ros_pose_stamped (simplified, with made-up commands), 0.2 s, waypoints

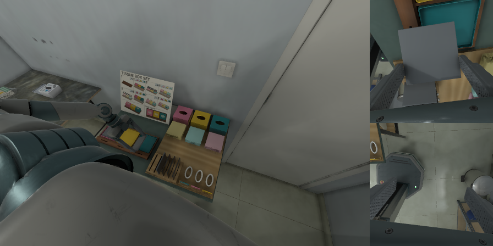R 352 -329 551, 0 0 -100, 0 -100 0, 128. L 309 471 114, 9 -48 -87, 98 19 0, 103. Base. Camera 116 39 838, 50 30 -81, 52 -86 0
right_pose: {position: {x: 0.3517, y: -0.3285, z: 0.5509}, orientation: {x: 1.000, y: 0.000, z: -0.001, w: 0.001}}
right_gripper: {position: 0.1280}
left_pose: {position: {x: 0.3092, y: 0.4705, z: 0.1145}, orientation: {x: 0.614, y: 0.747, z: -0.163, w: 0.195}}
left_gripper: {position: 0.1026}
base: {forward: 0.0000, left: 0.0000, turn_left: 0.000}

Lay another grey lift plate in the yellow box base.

right_pose: {position: {x: 0.3514, y: -0.3291, z: 0.5509}, orientation: {x: 1.000, y: 0.000, z: -0.001, w: 0.001}}
left_pose: {position: {x: 0.3173, y: 0.5092, z: 0.1026}, orientation: {x: 0.628, y: 0.764, z: -0.094, w: 0.113}}
left_gripper: {position: 0.0896}
base: {forward: 0.0000, left: 0.0001, turn_left: 0.000}
